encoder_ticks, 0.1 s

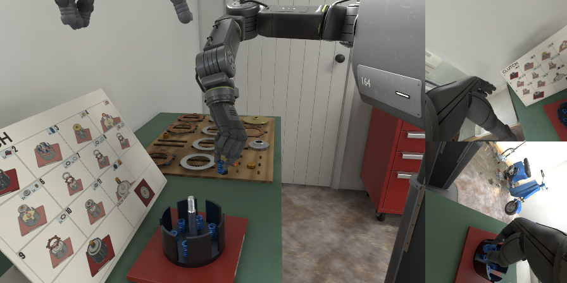R joints 97 32 -110 109 106 -43 -68, 439 -5 144, 37 8 -93, -60 79 -17, 4, tips 13 28 104, 13 52 105, 6 37 54, -8 35 48, -18 35 44. L joints 144 48 -124 102 98 -68 49, 538 223 420, 0 0 -100, -100 0 0, 81, tips 13 10 103, 18 -89 104, 3 -90 105, -11 -90 102, -24 -88 86. Torso joints 791. Base. Camera 477 526 410, -4 -92 -38, -100 5 -3
3153,2414,796,3294,3259,1559,1273,4,13,28,104,13,52,105,6,37,54,-8,35,48,-18,35,44,3689,2591,640,3206,3158,1279,2607,81,13,10,103,18,-89,104,3,-90,105,-11,-90,102,-24,-88,86,791,0,0,2048

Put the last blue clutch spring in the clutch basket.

3143,2260,822,3162,3264,1566,1342,0,13,34,103,14,45,103,6,37,54,-9,34,49,-18,35,44,3688,2592,640,3208,3157,1280,2608,81,13,10,103,18,-89,104,3,-90,105,-11,-90,102,-24,-88,86,793,0,0,2048
